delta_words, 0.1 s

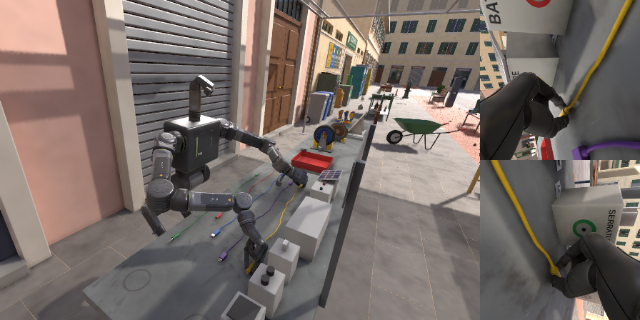R 71 640 599, -31 73 -61, 88 -1 -47, 1, tips 15 35 124, 16 58 126, 6 44 64, -10 41 57, -22 41 52. L 398 637 1212, 33 73 60, -88 1 47, 0, tips 14 -36 124, 19 -58 127, 6 -44 64, -9 -41 57, -21 -40 52. Base. Camera 653, 2 38 93, 100 -5 0

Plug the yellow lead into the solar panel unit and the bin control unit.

R left 1 down 3 tipaway 0 close 1t503518494i504480492m500501499r500501499l500501499 L right 0t505484494i501518493m500499499r500500499l500499500 B500500500
